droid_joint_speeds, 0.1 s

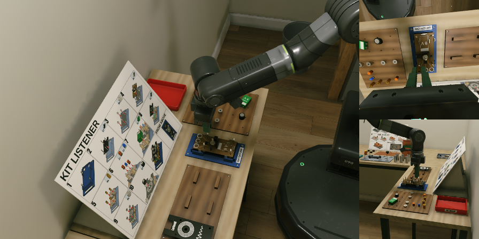R joints 55 42 67 0 70 29, 333 -511 85, 0 0 -100, 99 10 0, 11. Torso joints 369. Camera 978 -239 995, -55 -31 -78, -41 91 -8

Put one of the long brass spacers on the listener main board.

[-0.02, 0.04, 0.01, 0.00, -0.06, 0.02, 1.00, 0.000]
